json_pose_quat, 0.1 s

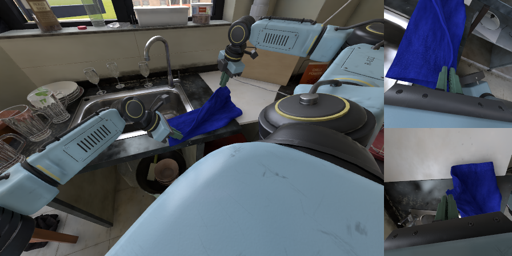R 295 -602 816, 21 -11 -97, -85 47 -24, 3. L 313 -306 721, -32 -55 -77, -89 44 5, 6. Camera 69 -65 1106, 42 -56 -71, -80 -60 0
{"right": {"position": [0.295, -0.602, 0.816], "rotation": [0.061, -0.505, 0.855, -0.103], "gripper": 0.003}, "left": {"position": [0.313, -0.306, 0.721], "rotation": [0.300, 0.503, -0.795, 0.158], "gripper": 0.006}}

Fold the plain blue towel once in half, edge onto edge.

{"right": {"position": [0.295, -0.603, 0.816], "gripper": 0.002}, "left": {"position": [0.315, -0.306, 0.719], "rotation": [0.297, 0.503, -0.796, 0.158], "gripper": 0.001}}
